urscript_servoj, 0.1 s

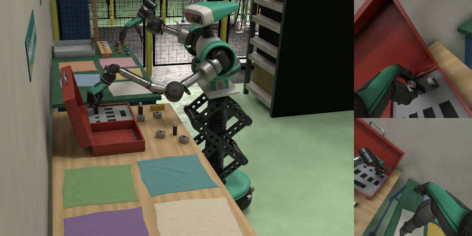R joints 111 29 -62 102 -108 109 -115, 480 -50 375, 0 0 -100, 100 0 0, 96, tips 15 -12 123, 21 106 124, 4 106 125, -13 107 122, -28 104 102. L joints 64 18 -32 68 20 -80 30, 703 196 96, 0 -1 -100, -99 -17 0, 9, tips 14 -34 124, 26 -60 127, 6 -55 124, -10 -43 56, -22 -42 51. Torso joints 228. Base. Camera 697 2283 951, -19 -89 -41, -98 19 2
servoj([1.9373, 0.4989, -1.0806, 1.7869, -1.8903, 1.9045, -1.9998]) # right
rq_move(0) # right
set_thumb([0.015, -0.012, 0.123]) # right
set_index([0.021, 0.106, 0.124]) # right
set_middle([0.004, 0.106, 0.125]) # right
set_ring([-0.013, 0.107, 0.122]) # right
set_little([-0.028, 0.104, 0.102]) # right
servoj([1.1248, 0.3112, -0.5545, 1.1919, 0.3534, -1.3937, 0.5295]) # left
rq_move(232) # left
set_thumb([0.014, -0.034, 0.124]) # left
set_index([0.026, -0.060, 0.127]) # left
set_middle([0.006, -0.055, 0.124]) # left
set_ring([-0.010, -0.043, 0.056]) # left
set_little([-0.022, -0.042, 0.051]) # left
set_torso([0.228])
set_base([0.000, 0.000, 0.0000])

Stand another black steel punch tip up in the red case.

servoj([1.9373, 0.4994, -1.0802, 1.7881, -1.8899, 1.9050, -1.9991]) # right
servoj([1.1181, 0.3128, -0.5556, 1.2060, 0.3389, -1.3974, 0.5526]) # left
rq_move(254) # left
set_thumb([0.021, -0.054, 0.117]) # left
set_index([0.020, -0.039, 0.118]) # left
set_middle([0.006, -0.053, 0.122]) # left
